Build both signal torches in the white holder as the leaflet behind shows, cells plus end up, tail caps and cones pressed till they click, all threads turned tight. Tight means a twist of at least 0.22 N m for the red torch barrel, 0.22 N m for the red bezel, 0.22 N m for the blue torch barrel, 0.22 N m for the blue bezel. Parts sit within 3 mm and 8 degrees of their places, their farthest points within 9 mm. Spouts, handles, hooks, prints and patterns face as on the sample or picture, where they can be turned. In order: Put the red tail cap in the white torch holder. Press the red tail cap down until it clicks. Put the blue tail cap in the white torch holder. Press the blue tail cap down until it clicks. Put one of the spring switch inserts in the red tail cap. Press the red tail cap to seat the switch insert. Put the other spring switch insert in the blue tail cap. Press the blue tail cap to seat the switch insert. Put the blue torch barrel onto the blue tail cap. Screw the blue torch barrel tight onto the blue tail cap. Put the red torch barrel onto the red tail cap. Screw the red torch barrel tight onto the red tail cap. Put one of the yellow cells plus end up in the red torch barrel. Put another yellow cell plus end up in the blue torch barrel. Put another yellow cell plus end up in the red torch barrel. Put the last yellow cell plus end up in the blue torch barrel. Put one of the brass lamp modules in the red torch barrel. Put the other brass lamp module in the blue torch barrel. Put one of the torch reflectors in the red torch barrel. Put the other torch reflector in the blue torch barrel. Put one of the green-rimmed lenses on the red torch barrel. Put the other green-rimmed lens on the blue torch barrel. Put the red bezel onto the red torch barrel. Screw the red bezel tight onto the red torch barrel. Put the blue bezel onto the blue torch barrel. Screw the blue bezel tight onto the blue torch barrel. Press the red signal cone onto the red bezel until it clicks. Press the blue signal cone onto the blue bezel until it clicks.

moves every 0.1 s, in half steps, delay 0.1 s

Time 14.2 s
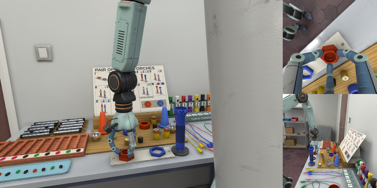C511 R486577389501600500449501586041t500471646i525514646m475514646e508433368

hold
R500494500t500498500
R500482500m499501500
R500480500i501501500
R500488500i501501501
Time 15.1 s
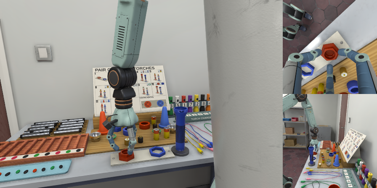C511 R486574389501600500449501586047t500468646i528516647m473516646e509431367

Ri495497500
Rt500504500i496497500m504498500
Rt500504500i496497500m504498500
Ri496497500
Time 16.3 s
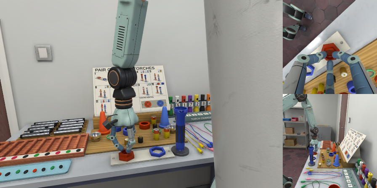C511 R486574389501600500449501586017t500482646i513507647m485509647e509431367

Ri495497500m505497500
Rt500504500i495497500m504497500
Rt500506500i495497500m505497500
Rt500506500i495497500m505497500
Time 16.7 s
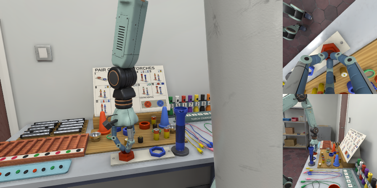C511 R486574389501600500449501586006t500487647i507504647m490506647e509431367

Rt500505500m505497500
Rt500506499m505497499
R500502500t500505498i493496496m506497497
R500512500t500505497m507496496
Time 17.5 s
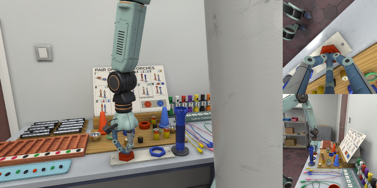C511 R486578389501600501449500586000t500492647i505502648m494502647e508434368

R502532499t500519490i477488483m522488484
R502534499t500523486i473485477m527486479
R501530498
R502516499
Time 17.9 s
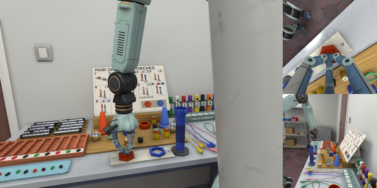C511 R486578389500600502449499586000t500493647i504502647m495501646e507434368

R502498499
R502482499
R500472500m527486478
R500478500
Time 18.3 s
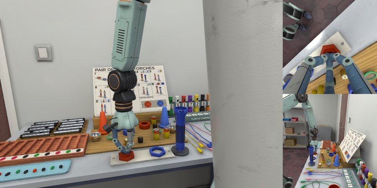C511 R486576389501600501449500586000t500493647i504503647m494502647e508433367

hold
hold
hold
R503484510500508500500t500517488i477487481m523488482
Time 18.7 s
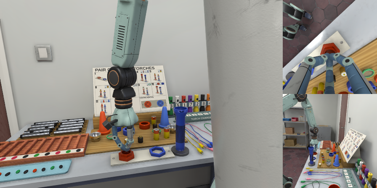C511 R486574389501600501449500586000t500493647i504503647m494502647e509431366

R503468524501522502500t500500496i495497493m505498493
R501462549501552502500t500481499i517509499m484510499
R501466570498580501500t500476500i525514500m476514500
R497472580498594501500t500476502
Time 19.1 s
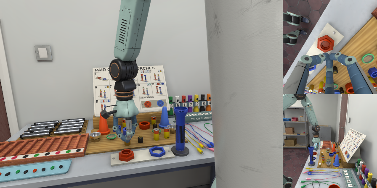C511 R487567397500600501475500597009t500485645i510505645m490505644e513428366

R495478578500600500500
R491486573500600500500m494504501
R487490572500602500500t500499500
R482492569500602500500
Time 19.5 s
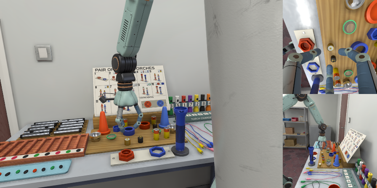C511 R485563414500600499549500587052t500466647i529516647m471516646e515430371

R479496566502602499500i499500500m501500500
R474500565502602499500m501500500
R472502566501602502500
R469506567501602502500
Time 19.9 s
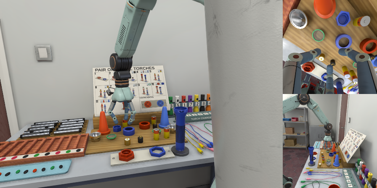C511 R480562429500600499596500528051t500466647i529516647m471517647e514438376

R463512568500602500500
R458526566502596499500
R456538560502588499500
R469540540502560501500
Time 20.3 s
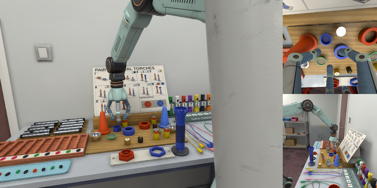C511 R472566443501600499589499455051t500466647i529516647m471517647e511453383

R484536519502530501500
R493520506
R498508501500502500500
hold
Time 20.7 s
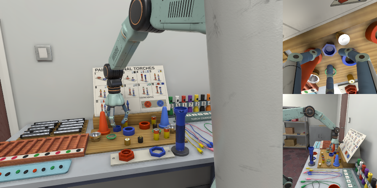C511 R468572447500600500578500437051t500466647i529516647m471517647e509464385

hold
R501482502500490500500
R501462502498476499500
R500444500493446498500
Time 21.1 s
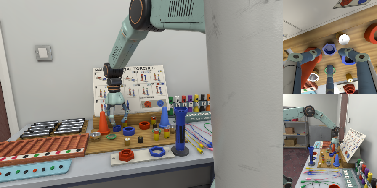C511 R468570448500600499581499442051t500466647i529516647m471517647e509464385

R500438500486416495500
R499440502484404496500
R498444501484402496500
R500448500487402497500
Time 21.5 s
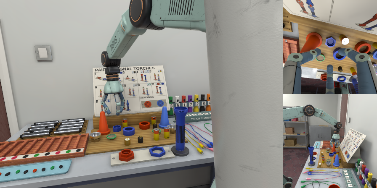C511 R468557448506599492600494500051t500466647i529516647m471517647e509462385

R499452498485402500500
R500454500486402502500
R500454500488400501500
R498454499488400501500
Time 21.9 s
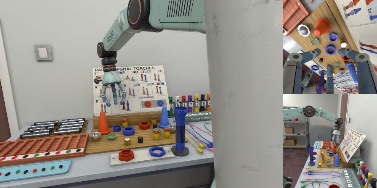C511 R469546448513598489573498568051t500466647i529516647m471517647e507464385

R498458499488402503500
R498474501490412503500
R501494502494422502500
R499518502495416504500
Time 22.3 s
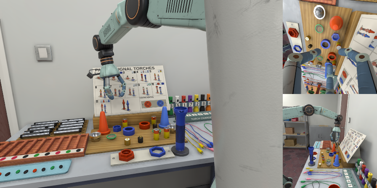C511 R468539448518598493512505599051t500466647i529516647m471517647e506461383

R498536501495406504500
R500544500497402503500
R500546500497400505500
R500548500497400503500
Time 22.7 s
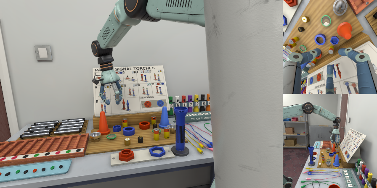C511 R468546448517598502444508582051t500466647i529516647m471517647e506457381

R500548500499402502500
R500550500500402500500
R500554500500400500500
R500560500500400500500
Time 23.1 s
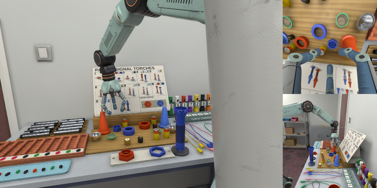C511 R468558448511599511402508520051t500466647i529516647m471517647e506454380

R502560499500408500500
R500554500500432500500
R500542500500462500500
R500522500501484502500
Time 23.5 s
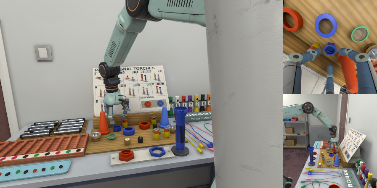C511 R468570448503599515407508463051t500466647i529516647m471517647e507456382

hold
hold
R501514498501522498500
R502528493501540498500
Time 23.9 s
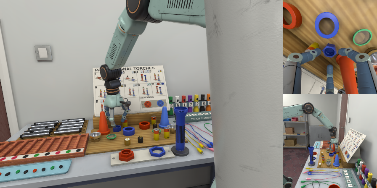C511 R468572448502599515408508461051t500466647i529516647m471517647e507458382

R501528496500530500500
R501520498500510500500
R502518499
R498514501
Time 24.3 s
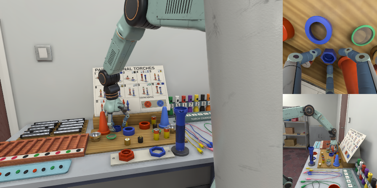C511 R468577447505599515403509478051t500466647i529516647m471517647e506462383

R498508501
hold
hold
R500500500496500501500
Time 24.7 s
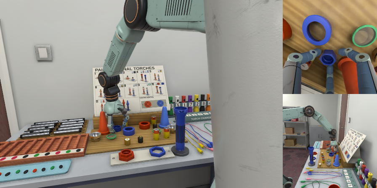C511 R468579448505599515403509478051t500466647i529516647m471517647e505464383

R500498500492498502500
R499498498490498503500
R498498499493498504500
hold
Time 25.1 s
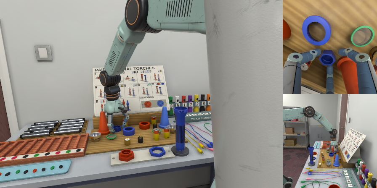C511 R468579447504599510403506477051t500466647i529516647m471517647e506465384

hold
Rt500505500i496498500m504497500
hold
Rt500505500i496498500m504497500
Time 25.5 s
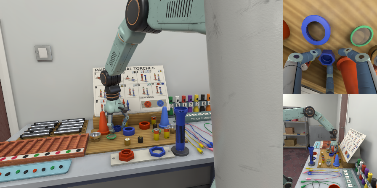C511 R468579447503600509403505476047t500468647i527516647m472516647e506465384

Rt500499500i496497500m500500499
Rt500499500i496497500
Ri496497500
Ri495498500
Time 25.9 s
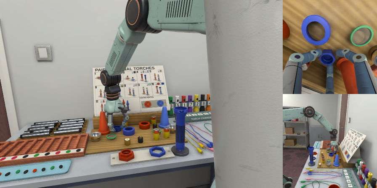C511 R468579447503600509403505476043t500468647i523513647m473516646e506465384

Ri495498500
Ri495498500m499500501
Ri495497500
Ri495497500
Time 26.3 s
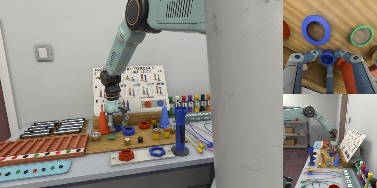C511 R468579447503600509403505476040t500469647i517510647m472516646e506465384

Ri495497500
Ri495497500
Rt500504499i496497498m505497499
Rt500509497i492495495m511494496
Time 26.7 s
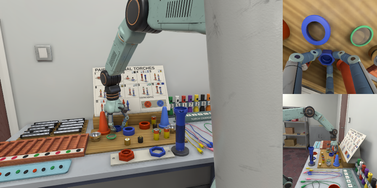C511 R468579447503600509403505476038t500468647i513508647m472516647e506465384

Rt500513496i489493492m515492494
R500498500t500513496i487492492m515491494
R502486499
R503472497499502498500
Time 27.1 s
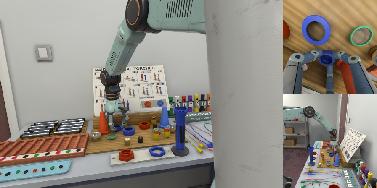C511 R468578447503600509403505476034t500470646i513508646m474515646e506465384

R513454486499510498500m513491495
R523442471500520500500
R541444452500530500500t500513495i487491492m514490494
R553458438498536501500t500514495i485490491m516489493
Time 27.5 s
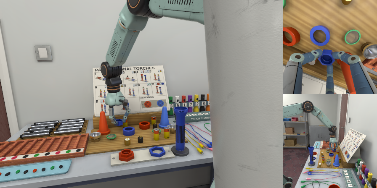C511 R472568443504599509401505487034t500470646i513508646m474515646e508454381

R561470427498542501500t500513495i487491492m514490494
R562482425500546500500t500514495i485490491m516489493
R564492424499548498500t500516494i483489489m518488492
R564500422498550499500i482489488m519487491
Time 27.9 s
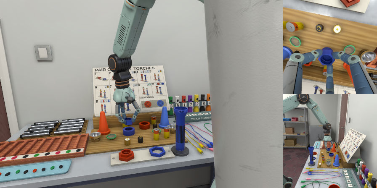C511 R485562426506599508402505520034t500470646i513508646m474515646e514437375

R562506425498550501500
R564512424498548501500
R563518427498544499500
R561524429498542499500t500514495i486490491m516489493
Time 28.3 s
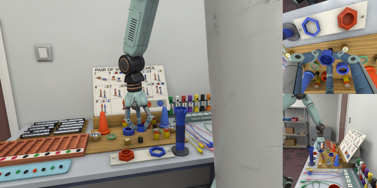C511 R499564409508600505416505553033t500470646i512507646m474515646e519427370

R558532432499538498500t500513496i488491493m514491495
R550538441500530500500t500512496i489492494m513491495
R533536460500518500500
R517530479500508500500i489492493
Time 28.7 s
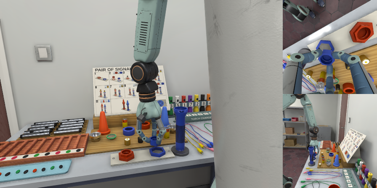C511 R511571396509600502432505573034t500470646i513507646m474515646e520426370

R506518492
hold
R500500500
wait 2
R499504502498498499500
